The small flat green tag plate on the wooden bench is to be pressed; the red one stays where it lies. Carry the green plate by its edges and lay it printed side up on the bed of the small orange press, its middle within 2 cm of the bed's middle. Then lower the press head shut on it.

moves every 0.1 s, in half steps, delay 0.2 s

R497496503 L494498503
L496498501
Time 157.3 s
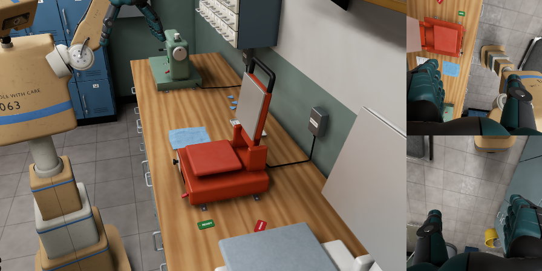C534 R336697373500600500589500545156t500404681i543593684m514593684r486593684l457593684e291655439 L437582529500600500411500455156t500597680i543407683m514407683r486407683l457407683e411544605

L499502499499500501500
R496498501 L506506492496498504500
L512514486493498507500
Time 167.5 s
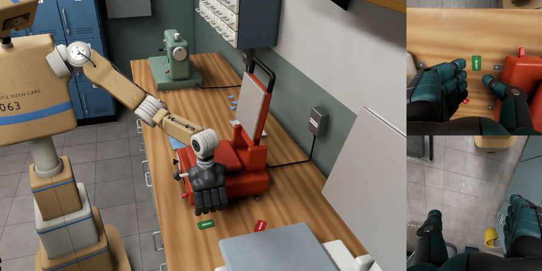C534 R336697373500600500589500545156t500404681i543593684m514593684r486593684l457593684e290656439 L499720471500600499471501596036t500533680i543471683m514471683r486471683l457471683e443657535

hold
hold
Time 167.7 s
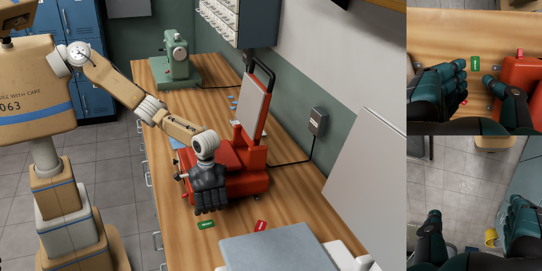C534 R336697373500600500589500545156t500404681i543593684m514593684r486593684l457593684e290656439 L499720471500600501470499595036t500533680i543471683m514471683r486471683l457471683e443656533

L496510504t500501500i500498500m500498500r500498500l500498500
L496526504
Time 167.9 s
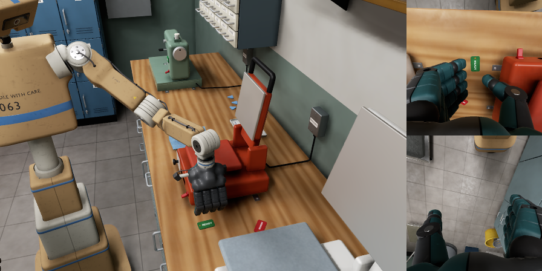C534 R336697373500600501589500545156t500404681i543593684m514593684r486593684l457593684e290656439 L498720471500600500470500596036t500533680i543471683m514471683r486471683l457471683e443656533

L493548504499498499500
L493560504
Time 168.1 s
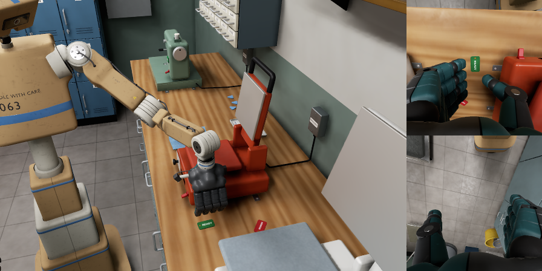C534 R336697373500600501589500545156t500404681i543593684m514593684r486593684l457593684e290656439 L499722471499600500470500596037t500533680i543470683m514470683r486470683l457470683e443657533

L493558504
L494542503
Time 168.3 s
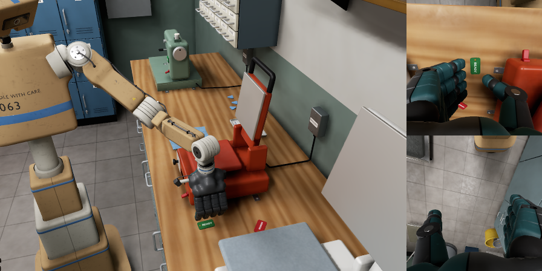C534 R336697373500600501589500545156t500404681i543593684m514593684r486593684l457593684e290656439 L498728471500600500470500595038t500533680i543469683m514469683r486469683l457469683e442658533

L494522503
L493510504
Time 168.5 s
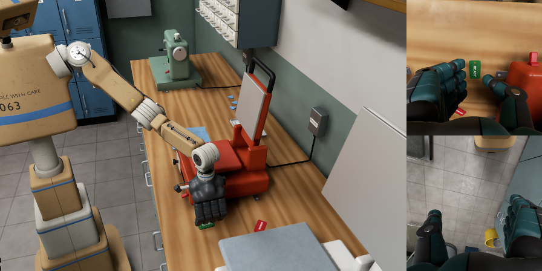C534 R336697373500600500589500545156t500404681i543593684m514593684r486593684l457593684e290656439 L498735471500600500470500595038t500534680i543469683m514469683r486469683l457469683e440659532

L493500504
hold
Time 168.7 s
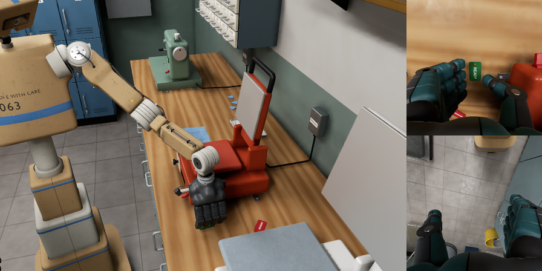C534 R336697373500600501589500545156t500404681i543593684m514593684r486593684l457593684e290656439 L498737471500600500470500595038t500534680i543469683m514469683r486469683l457469683e440659531

L494494503
hold
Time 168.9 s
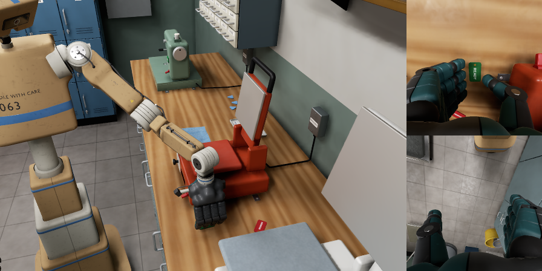C534 R336697373500600501589500545156t500404681i543593684m514593684r486593684l457593684e290656439 L498738471500600500470500595038t500534680i543469683m514469683r486469683l457469683e439660531

Lt500498500i500502500m500502500r500502500l500502500
L496498504i500501500m500501500r500501500l500501500
L494504506t500491498i500503500m500503500r500503500l500503500
L493506504t500497500i500503500m500503500r500503500l500503500
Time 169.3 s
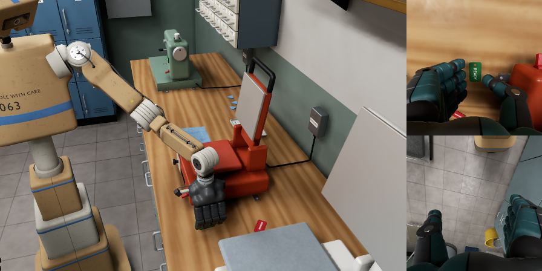C534 R336697373500600501589500545156t500404681i543593684m514593684r486593684l457593684e290656439 L498738471500600500470500595038t500533680i543469683m514469683r486469683l457469683e439659531

L493506504t500493499
L493504504501500499500t500501501
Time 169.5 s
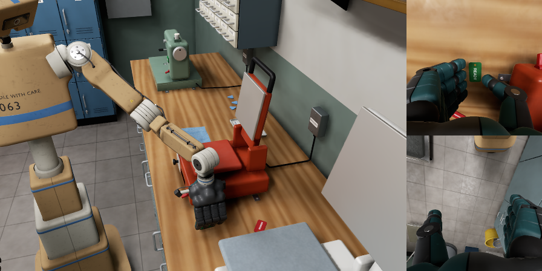C534 R336697373500600501589500545156t500404681i543593684m514593684r486593684l457593684e290656439 L498739471500600500470500595035t500532680i543470683m514470683r486470683l457470683e439659530

L494504506
L493504504
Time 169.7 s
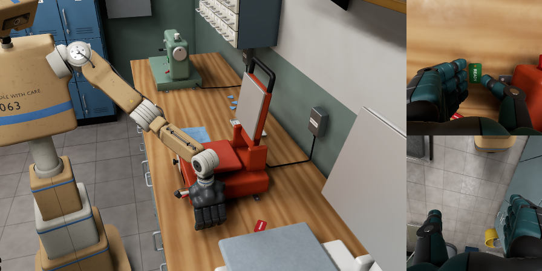C534 R336697373500600501589500545156t500404681i543593684m514593684r486593684l457593684e290656439 L498740471500600500470500595030t500529680i543472683m514472683r486472683l457472683e439659530

L491506506
L493506504
